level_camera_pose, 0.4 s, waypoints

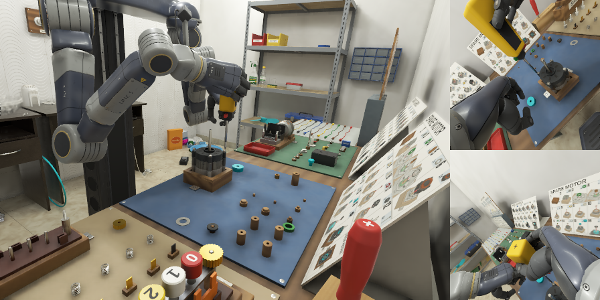R 16 47 704, 17 36 92, 98 1 -18, 36, tips 14 21 124, 20 71 125, 4 72 125, -12 72 122, -28 69 109. L -10 189 814, 0 100 1, -68 -1 73, 9, tips 17 -30 106, 18 -65 108, 6 -43 74, -10 -40 66, -21 -39 59. Base. Camera 332, 2 32 95, 100 -6 0
R504512426517536592598501482036t500500500i500500500m500500500r500500500l500500500 L498547454500600501432499573009t500500500i500500500m500500500r500500500l500500500 B500500500

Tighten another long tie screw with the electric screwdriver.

R502509428523536591597501475021t504538486i500478493m501488496r500494499l501499500 L500546455500600500437500578009
